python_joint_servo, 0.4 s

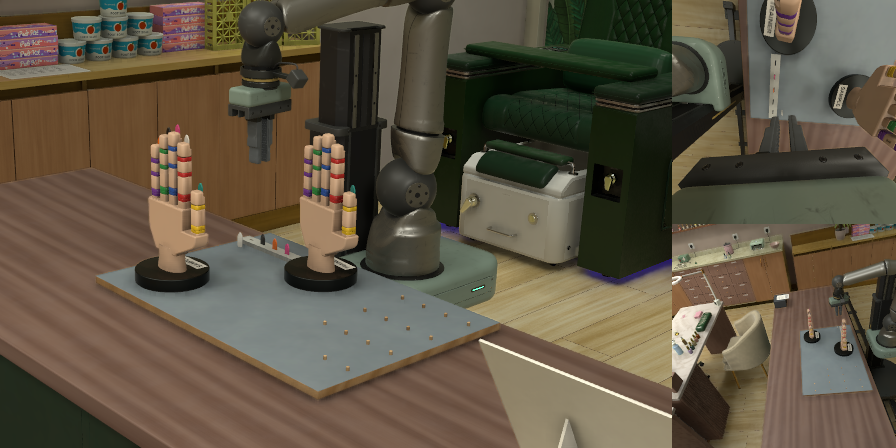R joints 114 -9 15 113 3 76 -108, 4 -338 196, 0 -1 -100, 16 -99 1, 13. Torso joints 318. Base. Camera 1435 -1541 670, -68 66 -30, 69 72 3
arm.servo_j([1.987, -0.158, 0.269, 1.966, 0.048, 1.324, -1.891])
arm.gripper.move(0.013)
torso.move(0.318)
base.move(0.000, 0.000, 0.000)

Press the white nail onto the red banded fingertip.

arm.servo_j([1.993, -0.078, 0.175, 2.122, 0.016, 1.093, -2.035])
